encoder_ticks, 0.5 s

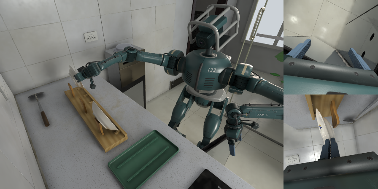R joints 115 46 -118 54 49 -93 -92, 566 -616 571, 2 -87 -50, 100 5 -3, 4. L joints 96 66 -105 134 76 -99 -26, 330 308 341, 4 33 -94, 100 -6 2, 110. Torso joints 196. Base. Camera 1029 242 1057, -64 -50 -58, -59 81 -3
3354,2571,700,2666,2610,986,996,4,3145,2803,855,3573,2915,921,1754,110,196,0,0,2048

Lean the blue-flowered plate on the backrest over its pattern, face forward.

3289,2515,726,2525,2668,1011,906,0,3145,2804,855,3573,2915,921,1754,110,196,0,0,2048
